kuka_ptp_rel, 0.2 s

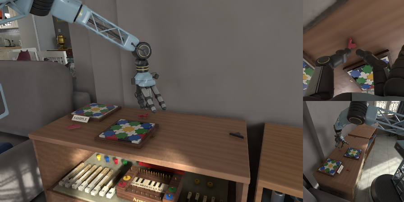R joints 1 71 -52 81 61 58 75, 735 -401 71, 0 0 -100, -79 -61 0, 12, tips 0 -19 176, 30 125 157, 0 17 178, -30 125 157. Torso joints 510. Base. Camera -278 -477 422, 95 4 -31, 3 -100 -4

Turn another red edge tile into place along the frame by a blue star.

PTP_REL {A1 0.07, A2 0.82, A3 0.03, A4 -0.30, A5 0.61, A6 -0.17, A7 2.86}
GRIP(11.9)
